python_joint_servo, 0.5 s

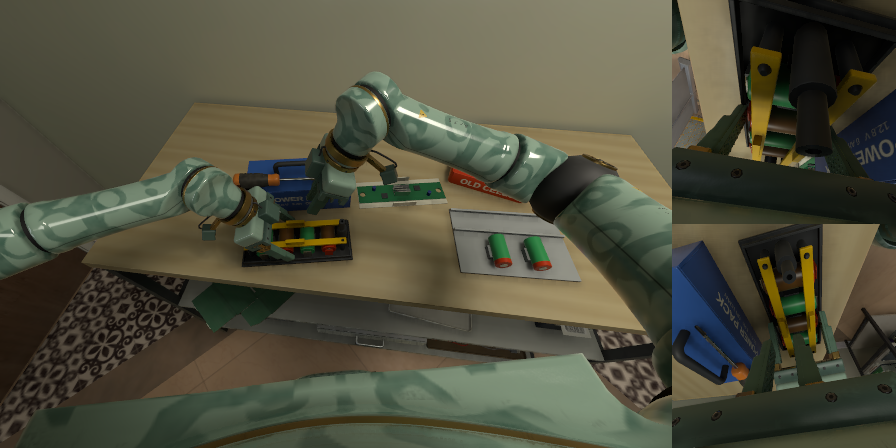R joints 71 23 -69 103 -134 96 134, 448 10 123, 1 42 -91, -100 1 0, 22. L joints 69 42 -85 107 -118 64 132, 429 73 31, 1 -52 -86, 100 -2 2, 82. Torso joints 319. Base. Camera 139 -6 522, 54 -5 -84, -9 -100 0
right.servo_j([1.234, 0.404, -1.205, 1.799, -2.347, 1.671, 2.346])
right.gripper.move(0.022)
left.servo_j([1.198, 0.731, -1.486, 1.869, -2.054, 1.110, 2.298])
left.gripper.move(0.082)
torso.move(0.319)
base.move(0.000, 0.000, 0.000)

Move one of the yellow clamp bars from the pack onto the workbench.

right.servo_j([1.209, 0.358, -1.224, 1.742, -2.370, 1.639, 2.346])
left.servo_j([1.182, 0.709, -1.502, 1.828, -2.058, 1.106, 2.290])
torso.move(0.318)
